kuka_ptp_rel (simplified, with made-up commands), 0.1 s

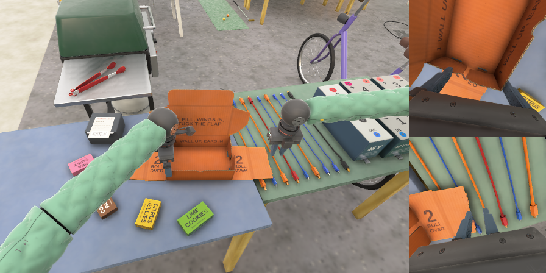R joints 104 66 -111 123 -90 80 -93, 633 -336 51, 0 0 -100, -52 -86 0, 25. L joints 89 32 -90 98 84 -84 -50, 816 41 73, 10 -6 -99, -89 43 -12, 110. Torso joints 534. Base. Camera 351 241 759, 53 -41 -75, -57 -82 5

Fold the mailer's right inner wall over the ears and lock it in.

R: PTP_REL {A1 -0.79, A2 -0.07, A3 -0.14, A4 -0.09, A5 -0.74, A6 -0.61, A7 0.37}
R: GRIP(0.1)
L: PTP_REL {A1 -0.06, A2 -0.06, A3 -0.02, A4 -0.13, A5 -0.06, A6 0.05, A7 -0.06}
L: GRIP(106.0)
